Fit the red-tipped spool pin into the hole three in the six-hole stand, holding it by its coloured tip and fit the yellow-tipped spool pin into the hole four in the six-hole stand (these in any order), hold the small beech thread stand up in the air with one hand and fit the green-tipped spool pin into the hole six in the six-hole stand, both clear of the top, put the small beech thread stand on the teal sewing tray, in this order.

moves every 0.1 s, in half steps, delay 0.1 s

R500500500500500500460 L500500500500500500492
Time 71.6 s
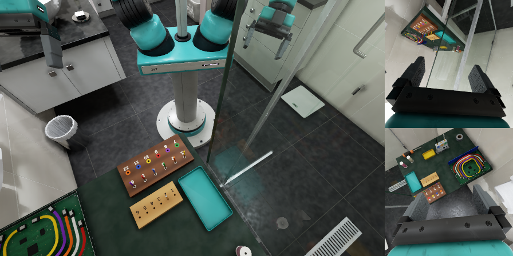C560 R422558316507567426402492483094 L552593373466565432594515468094

R507512496502498501460 L500500500496508491500
R518532489509496502460 L500500500488522476500
R530556480513494503500 L500500500479540458500
R539574474517492504500 L500500500473556443500
R544586470519492503460 L500500500469564434500
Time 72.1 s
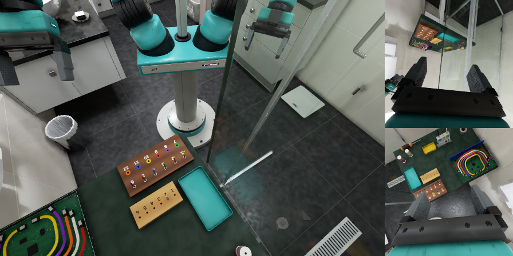C560 R427567313508572431403492479083 L552593373466565432585489448086

R546586472519492503460 L500500500466566430500
R546588472520492505460 L500500500466566430500
R548588471520492505460 L500500500466566430500
R546586470519492503466 L500500500468566430500
R548588469519492503500 L500500500468568430500
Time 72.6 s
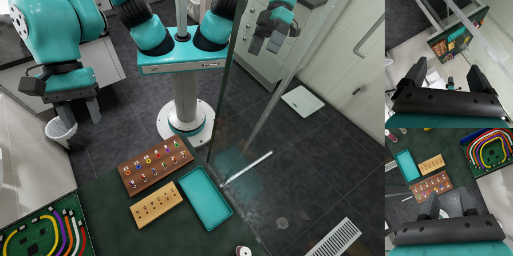C560 R439591305510584447405493470038 L552593373466565432516433428086

R546586470517492504500 L500500500466566430500
R545586472515492502500 L502500500466566430500
R543586473515494502500 L500500500466566430500
R543588473515494502500 L500500500466566430500
R539588476515494502500 L500500500472558439500
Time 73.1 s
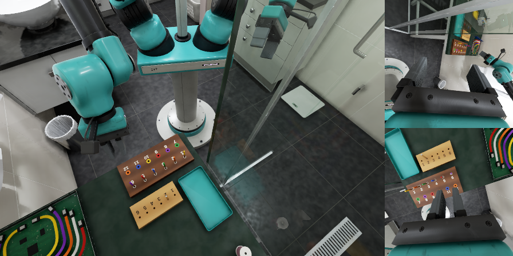C560 R452614297511592462407496463018 L552593373467565432433433469086

R533586477515496500500 L500500500478544454500
R529572482512498499500 L500500500487526472500
R520554489508498500500 L500500500495512489500
R511532493504498501500
hold
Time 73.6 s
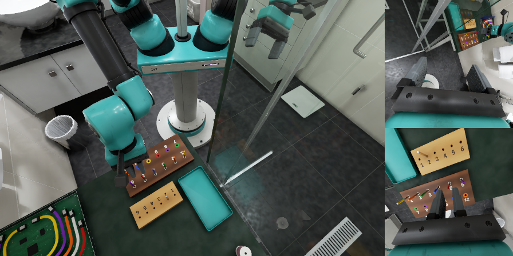C560 R459634292512595472409500459018 L552593373466565432411454500086

R500500500 L500500500
hold
hold
R500512500
R500532500
R500544500500498500500
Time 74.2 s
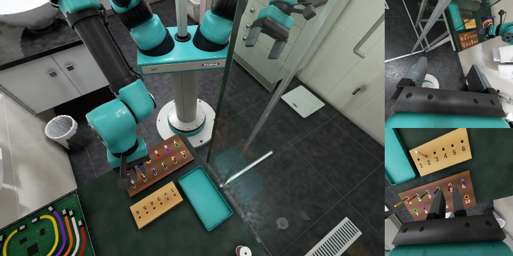C560 R459637292512595473409500459018 L552593373466565432411454500086

R500542500
R500530500
R500518500
R500508500
hold
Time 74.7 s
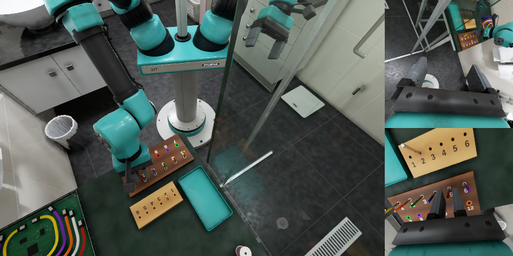C560 R459644292512595473409500458018 L552593373466565432411454500086

R500500500500500500482
hold
hold
hold
hold
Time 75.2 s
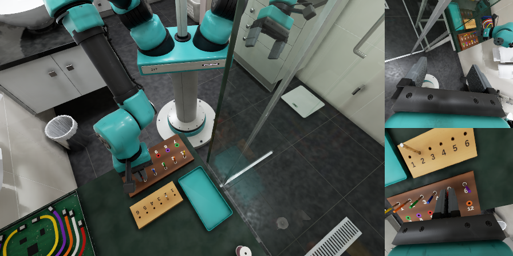C560 R459644292512595473409500458004 L552593373466565432411454500086

hold
R500488500
R500472500
R501450498
R510438489
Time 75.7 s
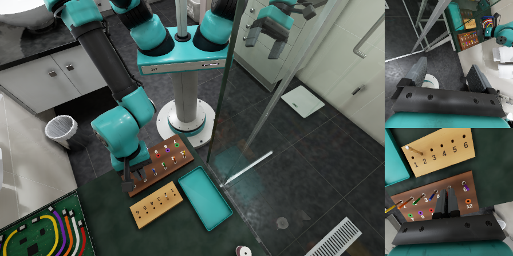C560 R459639291512595473409500458004 L552593373466565432411454500086

R530450464500502500500
R551474440500504500500
R562494427500504502500
R558506429500504502500 L500500500
R540524453
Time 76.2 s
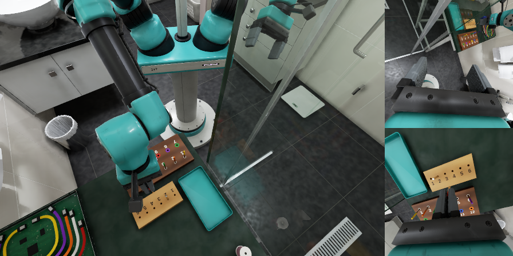C560 R472632277511596473408500461004 L552593373466565432411454500086

R517534479498502500500
R504528493
R502514500
hold
hold
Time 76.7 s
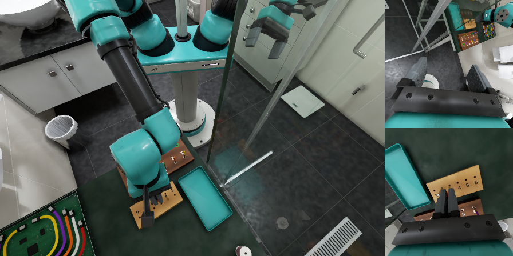C560 R474638274511595472408499462004 L552593373466565432411454500086

hold
R500506500
R500510500
R500510500
R500508500
hold
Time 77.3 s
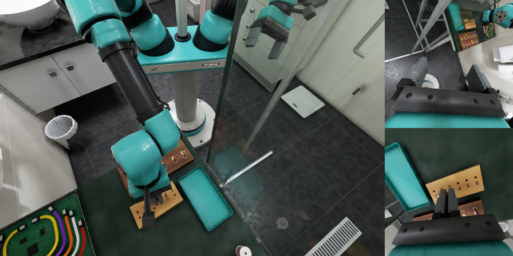C560 R474639274511595472408499462004 L552593373466565432411454500086

R500504500
hold
R500502500
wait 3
R500502502
R500504502
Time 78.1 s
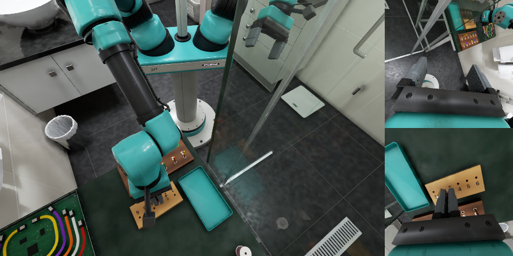C560 R474640274511595472408499462004 L552593373466565432411454500086

R500506500
R500506500
R500508500
R500512500
R500516500
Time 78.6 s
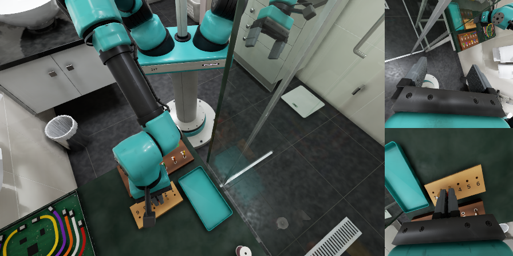C560 R474642274511595472408499462004 L552593373466565432411454500086

R500510500
R500510500
R500508500
hold
hold
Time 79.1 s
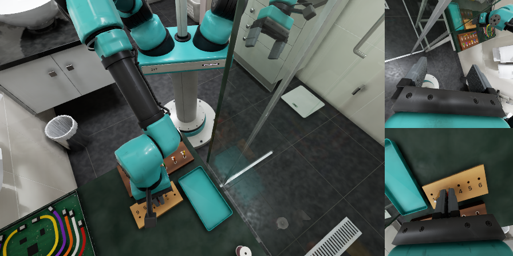C560 R474644274511595472408499462004 L552593373466565432411454500086

R500500500500500500510
R500500500500500500509
hold
hold
R500500500
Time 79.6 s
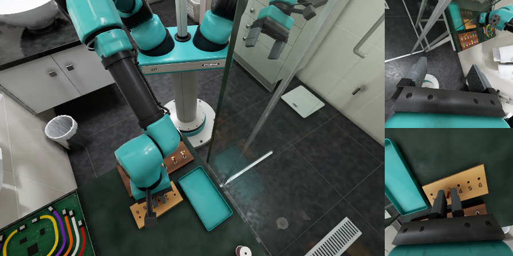C560 R474644274511595472408499462013 L552593373466565432411454500086

hold
hold
R500476500
R503450503
R512440522500502500500
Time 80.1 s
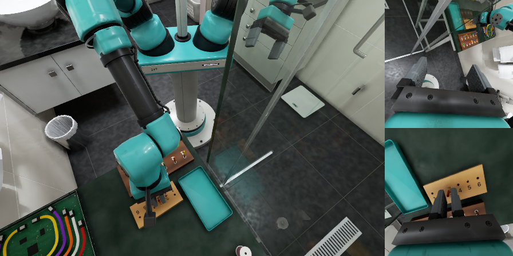C560 R474641274511595472408499462013 L552593373466565432411454500086

R520448547502504500500
R530466571500506498500
R538488585500506498505
R540500591502506500500
R540500593502506500500
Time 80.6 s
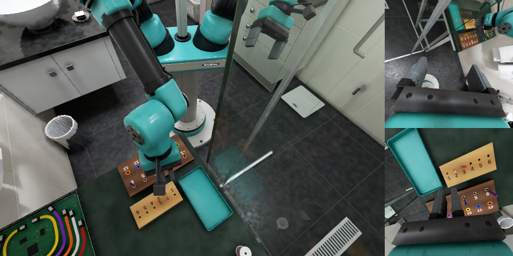C560 R482632290510595471406500466013 L552593373466565432411454500086

R542500593500508500500
R539504587500508500500
R528512563
R516522537501502498500
R506516517
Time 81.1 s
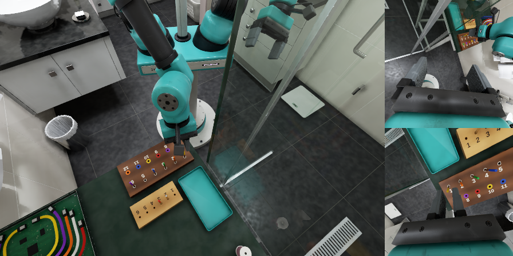C560 R491634312509595470404500472018 L552593373466565432411454500086

R501506506
hold
hold
hold
R500520498
R499538496
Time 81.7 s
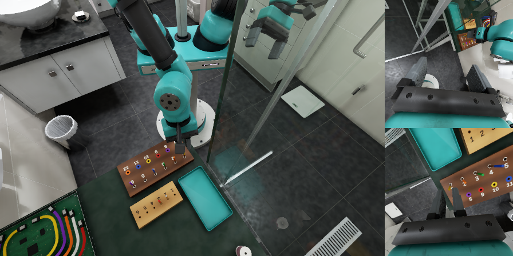C560 R492636312509595471404500472018 L552593373466565432411454500086

R500542498
R500534500
R498524500
R500514500
hold
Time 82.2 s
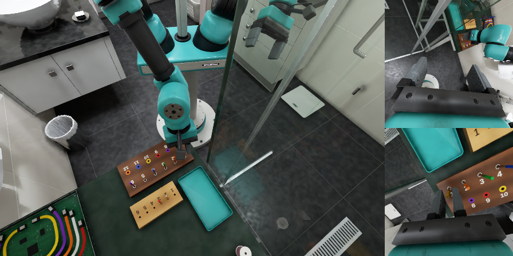C560 R492644312509595471404500472018 L552593373466565432411454500086

hold
hold
R500500500500500500482
hold
hold
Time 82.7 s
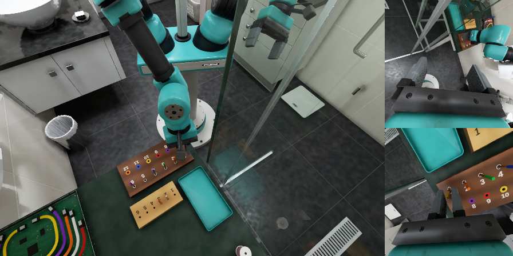C560 R492644312509595471404500472011 L552593373466565432411454500086

hold
hold
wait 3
R500488500 L483504498504508499500
R500472498 L467506498508518498500
R497450497 L448510497512526497500
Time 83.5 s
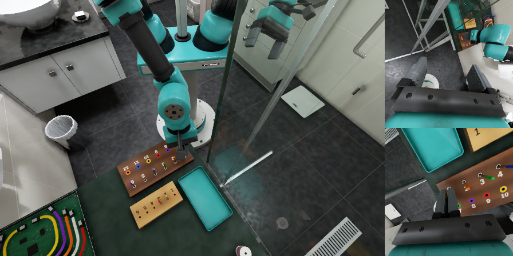C560 R491643312509595471404500472004 L550594373464567435411454503086

R495438487 L435512498515528494500
R479448456500498502500 L427514496518530489500
R463472427500496502500 L425514496517530487500
R452490409 L424516494516528483500
R450498408499496502500 L426514494515524480500
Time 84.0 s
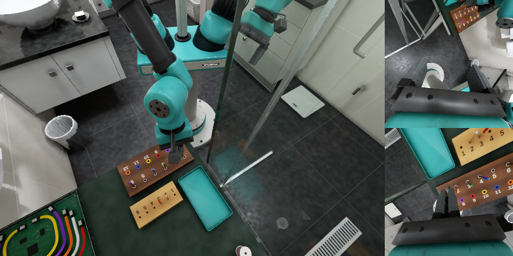C560 R487632303509595471405500470004 L533597372455577455411459519086

R449500406 L426514492513522476500
R451500405498496500500 L428514493510520475500
R452504407498494500500 L428514493506516474500
R454512415 L430514491501514473500
R469524444498498500500 L434512490499510473500
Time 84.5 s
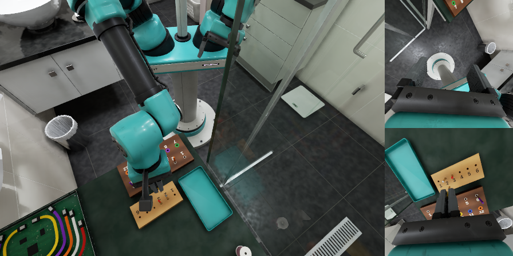C560 R472632276510595472406500466004 L511601370469591472409480535086

R487534474 L444510490496506476500
R498526492 L459508494494504483500
R500514498 L472506495493502489500
R498504500 L485502498497500495500
hold
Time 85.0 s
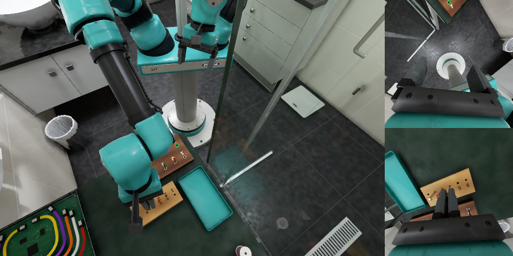C560 R469637270510595471406500465004 L500603369484594470408496539086

hold
hold
R500504500
R500510502
R500510502
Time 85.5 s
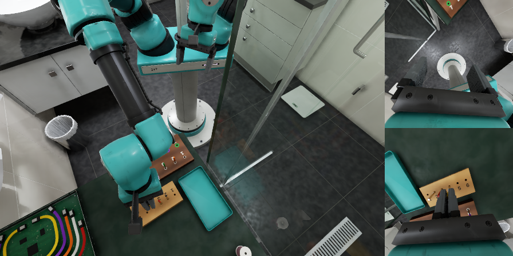C560 R469639271510595471406500465004 L499603369484594470408497539086

R500508500
R500506500
R500504500
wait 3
R500502500
R500504502
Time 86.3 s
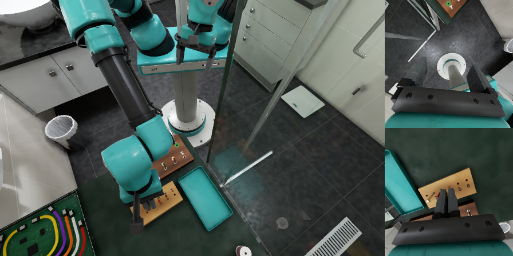C560 R469640271510595471406500465004 L499603369484594470408497539086

R500504502
R500504500
R500506500
R498510500
R500512500
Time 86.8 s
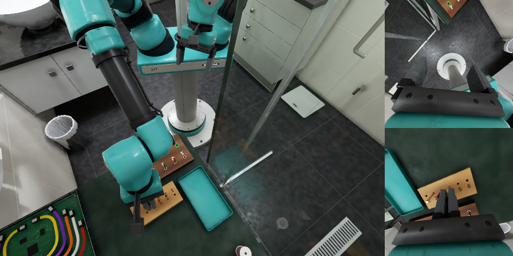C560 R469641271510595471406500465004 L499603369484594470408497539086

R500512500
R500510500
R500510500
R500508500
hold
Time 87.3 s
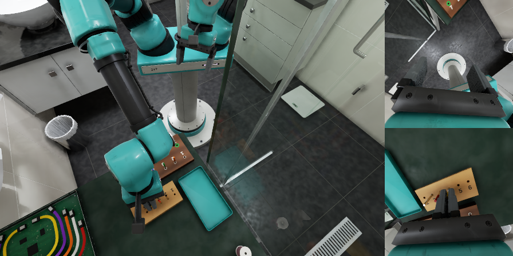C560 R469644271510595471406500465004 L499603369484594470408497539086

hold
R500502500500500502510
R500502500500500502508
hold
hold
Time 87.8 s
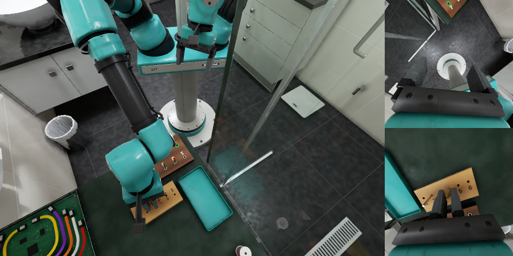C560 R469645271510595471406499465012 L499603369484594470408497539086

hold
hold
R500474500
R501450504500498500500
R506440523500494500500
